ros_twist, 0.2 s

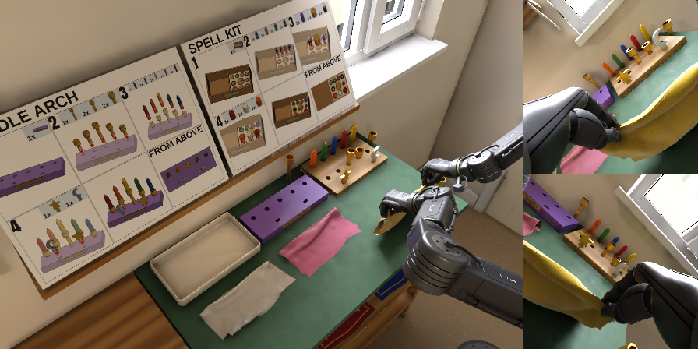R 560 -72 116, 17 0 -99, 99 0 17, 0, tips 11 35 105, 18 41 105, 4 44 105, -11 38 102, -23 40 92. L 562 105 116, 17 0 -99, -99 0 -17, 0, tips 12 -35 105, 18 -44 106, 3 -41 106, -11 -39 102, -23 -40 92. Base. Camera 203 905 1091, 53 -45 -72, -65 -76 0

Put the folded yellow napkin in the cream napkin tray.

right_twist: {linear: {x: 0.025, y: 0.000, z: 0.074}, angular: {x: -0.01, y: -0.17, z: 0.00}}
right_gripper: {position: 0.000}
right_thumb: {thumb_x: 0.000, thumb_y: 0.000, thumb_z: 0.000}
right_index: {index_x: 0.000, index_y: 0.000, index_z: 0.000}
right_middle: {middle_x: 0.000, middle_y: 0.000, middle_z: 0.000}
right_ring: {ring_x: 0.000, ring_y: 0.000, ring_z: 0.000}
right_little: {little_x: 0.000, little_y: 0.000, little_z: 0.000}
left_twist: {linear: {x: 0.019, y: 0.000, z: 0.074}, angular: {x: 0.00, y: -0.16, z: 0.00}}
left_gripper: {position: 0.000}
left_thumb: {thumb_x: 0.000, thumb_y: 0.000, thumb_z: 0.000}
left_index: {index_x: 0.000, index_y: 0.000, index_z: 0.000}
left_middle: {middle_x: 0.000, middle_y: 0.000, middle_z: 0.000}
left_ring: {ring_x: 0.000, ring_y: 0.000, ring_z: 0.000}
left_little: {little_x: 0.000, little_y: 0.000, little_z: 0.000}
cmd_vel: {linear: {x: 0.000, y: 0.000}, angular: {z: 0.00}}
